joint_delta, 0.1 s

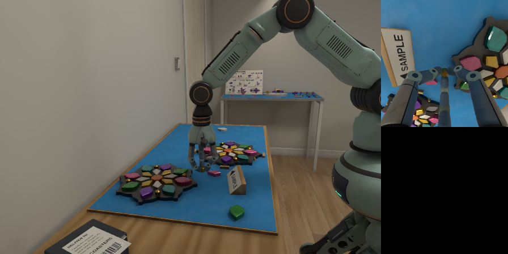R joints -13 35 93 -2 44 28, 509 119 73, -1 0 -100, 97 -25 -1, 13, tips 0 -14 147, 12 7 147, -13 7 147. Torso joints 260. Base. Camera 349 897 433, 24 -93 -26, -97 -24 -3

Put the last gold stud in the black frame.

R558496504505501319487t500503499i496498499m504497499
